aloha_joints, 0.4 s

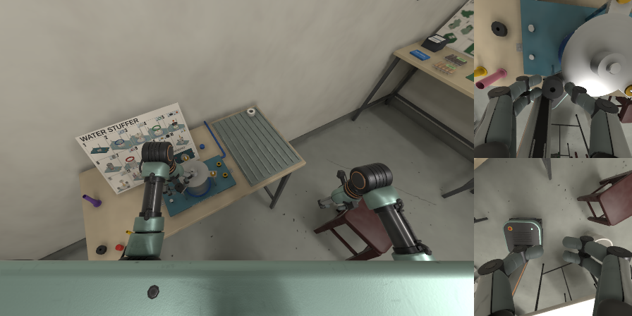R joints -13 31 116 31 -98 99, 351 -347 970, 1 0 -100, 7 -100 0, 26, tips 0 -22 130, 12 21 131, -12 21 131. L joints 4 -2 102 -1 -105 121, 434 229 956, 0 0 -100, 52 -85 0, 35, tips 0 27 146, 12 -25 147, -12 -26 147. Torso joints 906. Base. Head 0 57. Camera 122 -1 1654, 54 0 -84, 0 -100 0
[0.063, -0.027, 1.772, -0.025, -1.836, 2.114, 0.28, 0.000, 0.027, 0.146, 0.012, -0.025, 0.147, -0.012, -0.026, 0.147, -0.232, 0.549, 2.018, 0.542, -1.714, 1.729, 0.21, 0.000, -0.022, 0.130, 0.012, 0.021, 0.131, -0.012, 0.021, 0.131, 0.906, 0.000, 0.000, 0.000, 0.001, 1.001]

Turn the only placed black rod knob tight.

[0.064, -0.029, 1.769, -0.028, -1.836, 2.026, 0.09, 0.000, 0.023, 0.146, 0.012, -0.018, 0.147, -0.012, -0.016, 0.147, -0.232, 0.549, 2.019, 0.541, -1.714, 1.729, 0.21, 0.000, -0.023, 0.130, 0.012, 0.021, 0.131, -0.012, 0.021, 0.131, 0.906, 0.000, 0.000, 0.000, 0.000, 1.001]
